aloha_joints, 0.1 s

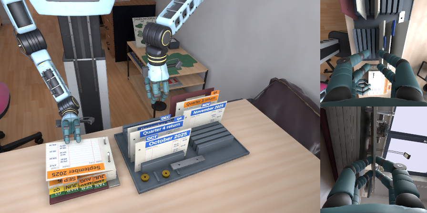R joints -6 -7 -25 52 25 46 -36, 466 -46 827, 99 11 -2, 0 15 99, 0, tips 19 -6 131, 19 8 131, -19 8 131, -19 -7 130. L joints 100 53 -124 106 -93 65 61, 448 256 979, 0 4 -100, 99 16 1, 15, tips 19 15 131, 19 -16 131, -19 -16 131, -19 16 131. Torso joints 833. Base. Camera 1111 74 1438, -77 23 -59, 25 97 6
[1.742, 0.928, -2.161, 1.846, -1.620, 1.134, 1.062, 0.13, 0.019, 0.015, 0.131, 0.019, -0.016, 0.131, -0.019, -0.016, 0.131, -0.019, 0.016, 0.131, -0.106, -0.126, -0.433, 0.901, 0.438, 0.795, -0.626, 0.00, 0.019, -0.006, 0.131, 0.019, 0.008, 0.131, -0.019, 0.008, 0.131, -0.019, -0.007, 0.130, 0.833, 0.000, 0.000, 0.000]

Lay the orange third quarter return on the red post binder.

[1.768, 1.251, -2.180, 1.899, -1.673, 1.174, 0.822, 0.14, 0.019, 0.015, 0.130, 0.019, -0.016, 0.131, -0.019, -0.016, 0.131, -0.019, 0.015, 0.131, -0.112, -0.128, -0.429, 0.912, 0.433, 0.789, -0.629, 0.00, 0.019, 0.018, 0.116, 0.019, -0.029, 0.101, -0.019, -0.030, 0.102, -0.019, 0.028, 0.103, 0.831, 0.000, 0.000, 0.000]
